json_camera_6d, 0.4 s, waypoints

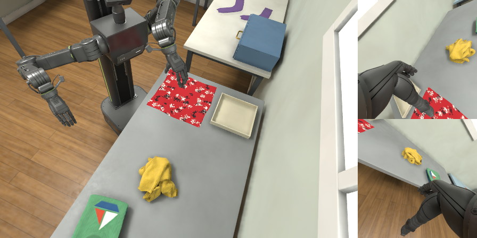R -516 -16 954, -10 53 84, 68 65 -33, 81, tips 13 -10 103, 18 89 104, 3 90 105, -11 90 102, -24 88 86. L -24 -181 901, -10 53 84, -68 -66 33, 81, tips 13 10 103, 18 -89 104, 3 -90 105, -11 -90 102, -24 -88 86. Base. Camera 1797, 10 -53 -84
{"right": {"position": [-0.516, -0.016, 0.954], "rotation": [0.728, -0.538, 0.425, 0.679, 0.654, -0.334], "gripper": 0.081, "thumb": [0.013, -0.010, 0.103], "index": [0.018, 0.089, 0.104], "middle": [0.003, 0.090, 0.105], "ring": [-0.011, 0.090, 0.102], "little": [-0.024, 0.088, 0.086]}, "left": {"position": [-0.024, -0.181, 0.901], "rotation": [-0.728, 0.537, -0.425, -0.678, -0.656, 0.333], "gripper": 0.081, "thumb": [0.013, 0.010, 0.103], "index": [0.018, -0.089, 0.104], "middle": [0.003, -0.090, 0.105], "ring": [-0.011, -0.090, 0.102], "little": [-0.024, -0.088, 0.086]}, "base": [0.000, 0.000, 0.000]}

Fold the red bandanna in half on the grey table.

{"right": {"position": [-0.512, -0.042, 0.913], "rotation": [0.727, -0.538, 0.425, 0.679, 0.654, -0.334], "gripper": 0.081, "thumb": [0.013, -0.010, 0.103], "index": [0.018, 0.089, 0.104], "middle": [0.003, 0.090, 0.105], "ring": [-0.011, 0.090, 0.102], "little": [-0.024, 0.088, 0.086]}, "left": {"position": [-0.019, -0.207, 0.861], "rotation": [-0.728, 0.537, -0.425, -0.678, -0.656, 0.333], "gripper": 0.081, "thumb": [0.013, 0.010, 0.103], "index": [0.018, -0.089, 0.104], "middle": [0.003, -0.090, 0.105], "ring": [-0.011, -0.090, 0.102], "little": [-0.024, -0.088, 0.086]}, "base": [0.000, 0.000, 0.000]}
